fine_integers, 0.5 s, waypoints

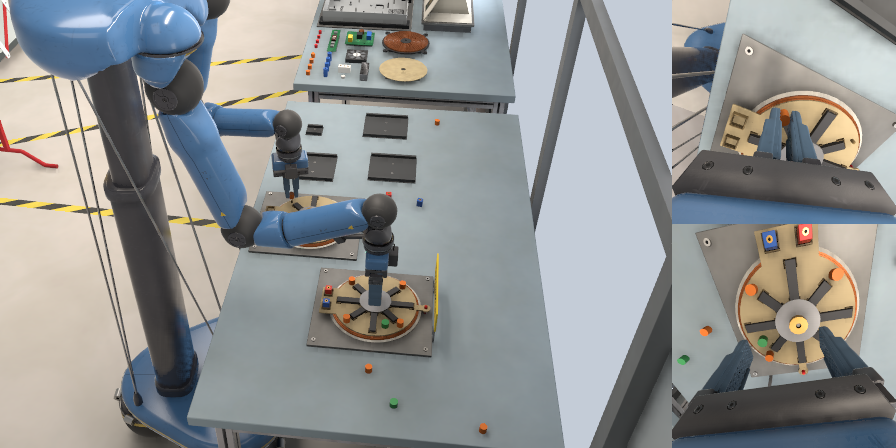R 490 -282 971, 0 0 -100, 8 100 0, 86. L 268 131 923, 1 1 -100, 99 16 1, 13. Base. Camera 411 -1471 2174, -1 76 -65, 100 1 0
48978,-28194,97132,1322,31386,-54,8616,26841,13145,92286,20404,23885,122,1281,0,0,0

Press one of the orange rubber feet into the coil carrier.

48946,-28215,97099,1101,31408,20,8616,26966,12874,91894,20484,23780,21,49,38,-57,-9
